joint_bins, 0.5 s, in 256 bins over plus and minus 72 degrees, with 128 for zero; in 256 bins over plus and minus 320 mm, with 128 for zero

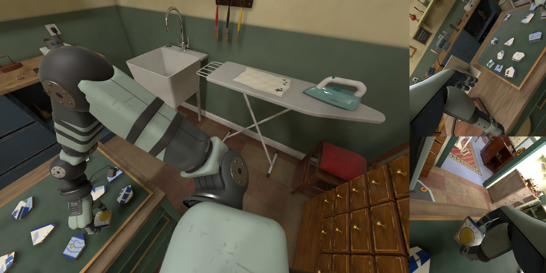R joints 135 1 6 105 -38 -37 -87, 412 -59 63, 0 0 -100, -39 92 0, 28, tips 13 12 104, 13 67 105, 5 38 52, -8 36 47. L joints 169 71 47 100 80 -29 -88, 423 376 275, 1 0 -100, -87 50 -1, 81, tips 13 10 103, 18 -89 104, 3 -90 105, -11 -90 102. Torso joints 678. Base. Head -75 50. Camera 73 -74 568, 17 -62 -77, -96 -26 0

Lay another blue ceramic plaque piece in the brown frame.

131 129 129 128 128 126 130 40 128 128 128 128 128 128 128 128 128 128 128 128 128 128 128 128 128 128 128 255 128 128 128 128 128 128 128 128 128 128 128 128 128 128 128 128 128 128
